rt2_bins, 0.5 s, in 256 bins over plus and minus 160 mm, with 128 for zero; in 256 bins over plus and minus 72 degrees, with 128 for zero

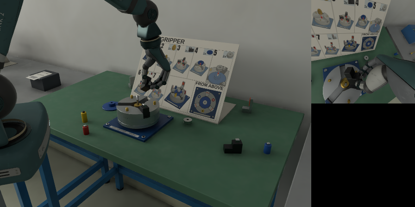R 483 192 170, -44 20 -87, 86 -17 -48, 17, tips 16 31 124, 24 63 126, 7 63 126. Base. Camera 303 -649 505, 21 88 -43, 97 -25 -3

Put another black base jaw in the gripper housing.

0 89 144 124 106 150 58 250 128 128 128 128 128 128 128 128 128 128 128 128
